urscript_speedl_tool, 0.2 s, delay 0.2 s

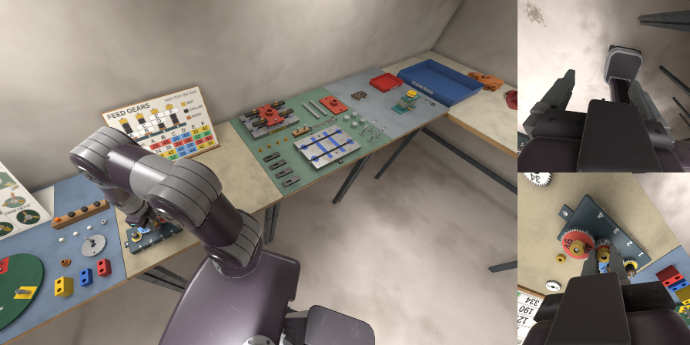R -399 742 294, 0 100 0, -13 0 -99, 22. L -481 590 -217, 0 100 0, 30 0 95, 94. Base. Head -72 54. Camera 826, 0 81 58, 100 0 0

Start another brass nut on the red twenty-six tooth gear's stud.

speedl(in_tool([-0.002, -0.001, -0.001, 0.00, 0.01, -2.14]), a=5) # right
rq_move(156) # right
speedl(in_tool([0.000, 0.000, 0.000, 0.00, 0.00, 0.00]), a=5) # left
rq_move(0) # left
set_base([0.000, 0.000, 0.00])
set_head([0.00, 0.00])
